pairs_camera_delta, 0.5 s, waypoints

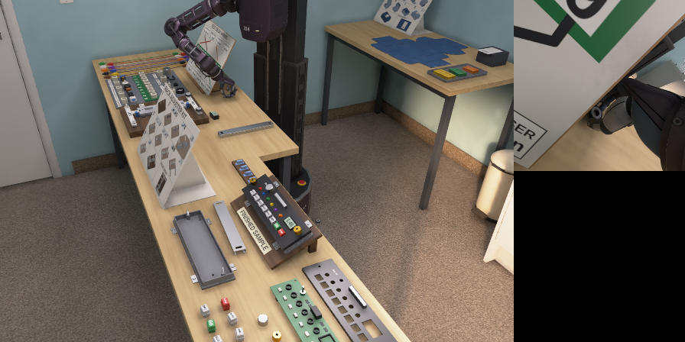R -143 -377 2248, 0 83 55, 92 -22 32, 22, tips 13 22 105, 21 57 106, 4 57 105, -9 35 48, -17 32 45. Base. Camera 1707, 0 -83 -55

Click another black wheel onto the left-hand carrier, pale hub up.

position x=-38 y=-50 z=-74 rotation rx=-0.1 ry=+12.3 rz=+8.3 grip=-14 thumb thumb_x=+3 thumb_y=+24 thumb_z=-9 index index_x=-2 index_y=-10 index_z=-2 middle middle_x=+0 middle_y=-10 middle_z=-4 ring ring_x=+0 ring_y=+0 ring_z=+0 little little_x=+0 little_y=+0 little_z=+1 | base forward=+0 left=+0 turn_left=+0.0
